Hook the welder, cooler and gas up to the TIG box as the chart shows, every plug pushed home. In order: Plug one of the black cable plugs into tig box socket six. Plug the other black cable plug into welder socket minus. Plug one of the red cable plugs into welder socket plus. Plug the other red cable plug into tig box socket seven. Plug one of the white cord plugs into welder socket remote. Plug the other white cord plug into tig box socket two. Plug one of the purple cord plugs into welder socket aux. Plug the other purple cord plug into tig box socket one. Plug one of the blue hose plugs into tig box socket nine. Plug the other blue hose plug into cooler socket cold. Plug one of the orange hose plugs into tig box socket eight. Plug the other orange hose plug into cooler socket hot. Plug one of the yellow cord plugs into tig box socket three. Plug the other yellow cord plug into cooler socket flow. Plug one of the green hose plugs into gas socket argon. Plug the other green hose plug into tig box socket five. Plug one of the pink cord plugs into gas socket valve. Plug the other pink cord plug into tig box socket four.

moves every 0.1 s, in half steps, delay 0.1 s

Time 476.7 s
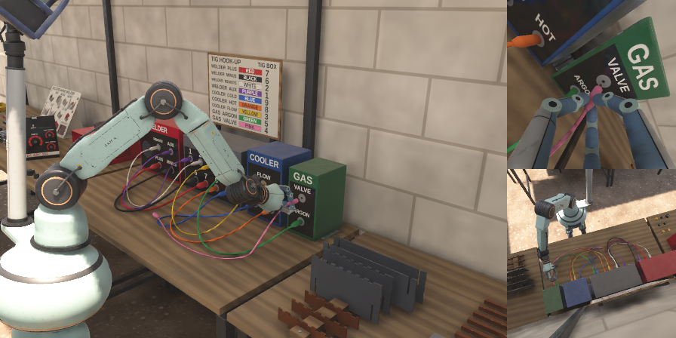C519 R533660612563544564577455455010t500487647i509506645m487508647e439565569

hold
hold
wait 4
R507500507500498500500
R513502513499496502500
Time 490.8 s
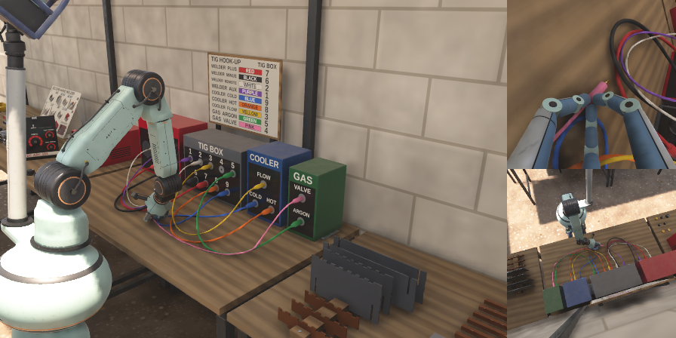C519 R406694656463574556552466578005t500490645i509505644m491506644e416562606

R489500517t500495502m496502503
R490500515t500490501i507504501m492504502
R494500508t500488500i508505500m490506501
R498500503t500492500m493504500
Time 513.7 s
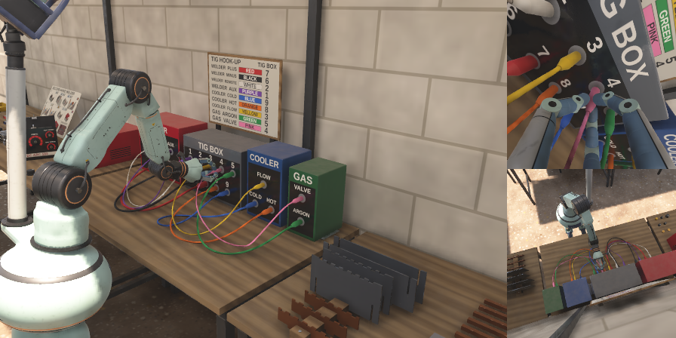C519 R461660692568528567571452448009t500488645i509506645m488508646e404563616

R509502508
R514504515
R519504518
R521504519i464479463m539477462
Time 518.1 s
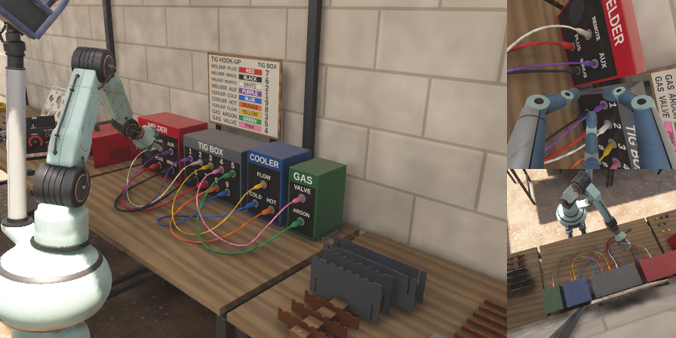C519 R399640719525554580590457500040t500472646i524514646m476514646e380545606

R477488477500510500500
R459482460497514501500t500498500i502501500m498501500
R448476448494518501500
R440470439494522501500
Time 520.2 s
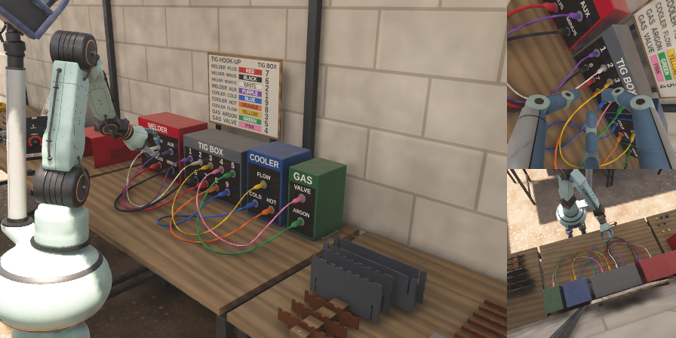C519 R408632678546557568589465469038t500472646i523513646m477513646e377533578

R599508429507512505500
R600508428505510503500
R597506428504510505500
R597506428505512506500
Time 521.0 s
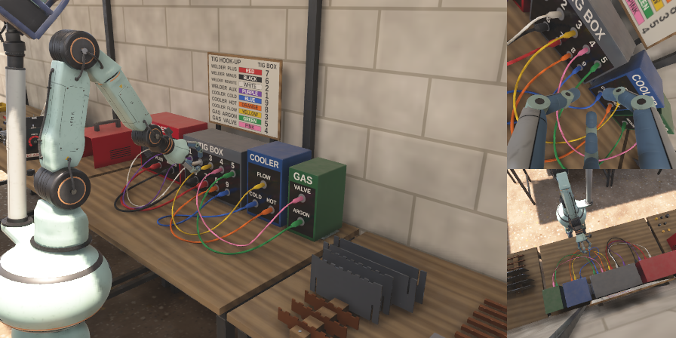C519 R453635646552556565585475453039t500472647i524514646m476514646e381531568

R599508429505512506500
R601506431505512503500
R601506431505510503500
R600506428507510505500
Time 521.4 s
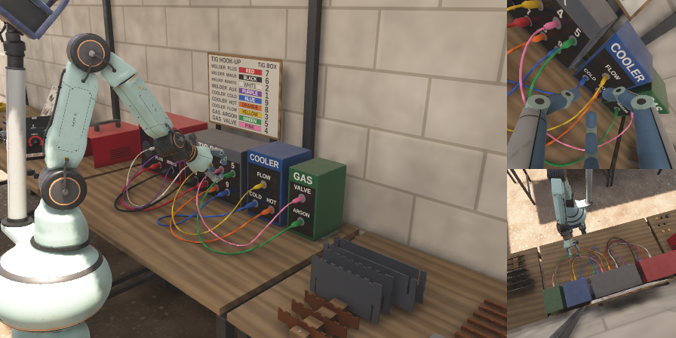C519 R475637630555555563582481445039t500472647i524514646m476514646e389533570

R600506428507512505500
R598506431505512503500
R601506431505512503500
R597506433505510503500
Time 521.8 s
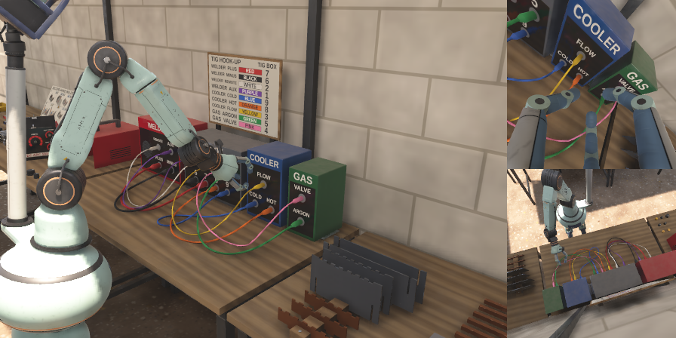C519 R497638613558554561577486438039t500472647i524514646m476514646e403538569

R575504447503508502500
R548504465502506501500
R523500484
R506500495500502500500
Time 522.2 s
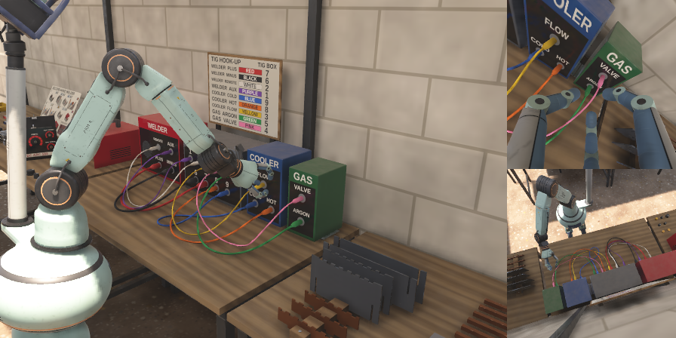C519 R512639603560554559575489434039t500472647i524514646m476514646e413542566

R500500500
hold
hold
R489492485t500498499i502501500m498502500
R475484466
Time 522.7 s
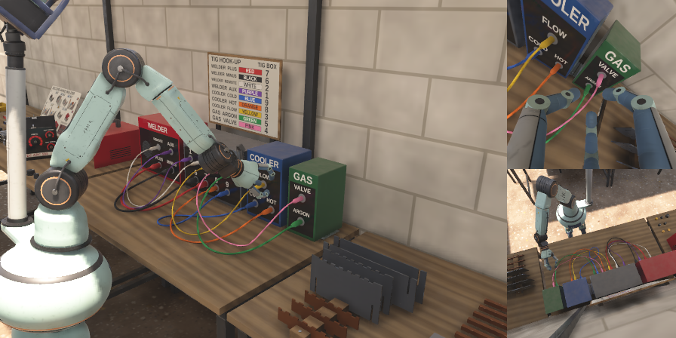C519 R512639603560554559574489434039t500472647i524514646m476514646e414543566

R458474447t500498500i502501500
R448468431
R444466426m499500500
R446468430
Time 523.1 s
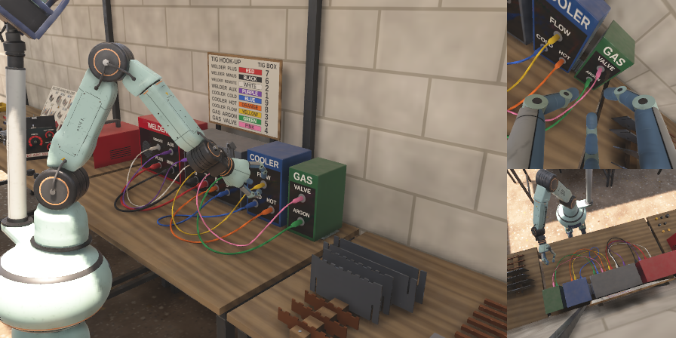C519 R504634591560554559574489434044t500470647i526515646m474515646e405538562

R460476446
R474486463502500501500
R488494482
hold
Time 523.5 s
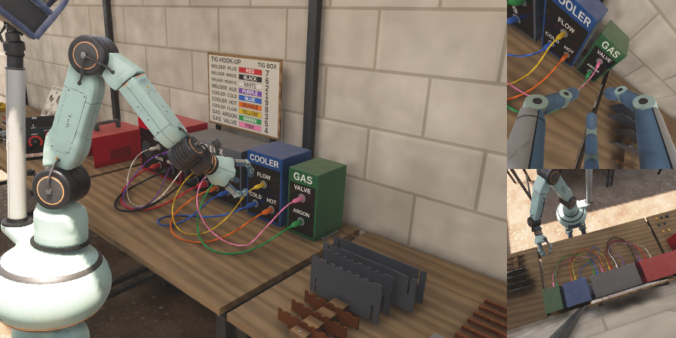C519 R495629579560554559574490434045t500470647i526515646m474515646e397534559

hold
hold
hold
hold
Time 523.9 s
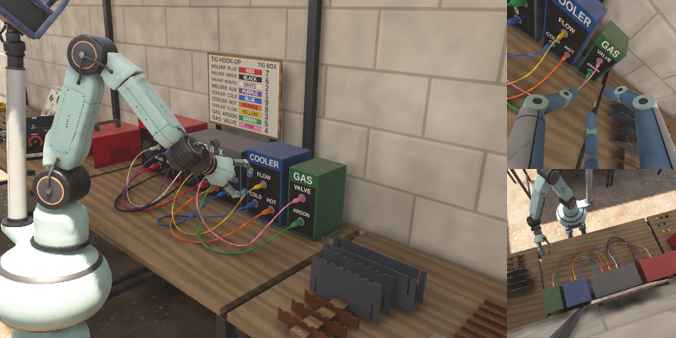C519 R494628578560554559574490434045t500470647i526515646m474515646e396534559

hold
hold
hold
hold
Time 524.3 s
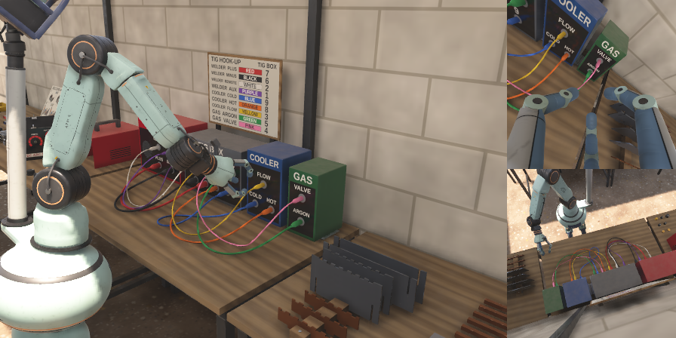C519 R494628578560554559574490434045t500470647i526515646m474515646e396534559

done
